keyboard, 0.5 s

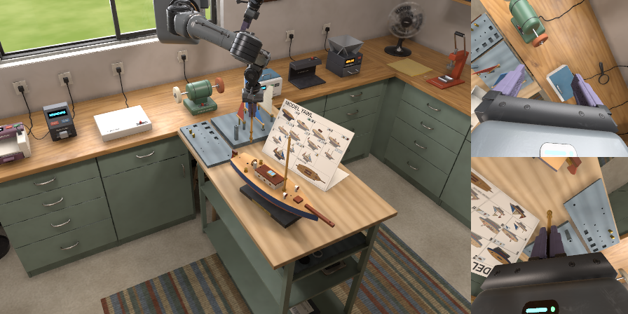R 81 961 1595, 0 100 0, -100 0 -4, 9. L 55 778 2225, -34 94 7, 28 3 96, 94. Base. Camera 1237, 0 61 79, 100 0 0

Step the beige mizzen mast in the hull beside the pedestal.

R> a11 r38 s104 q6 x9
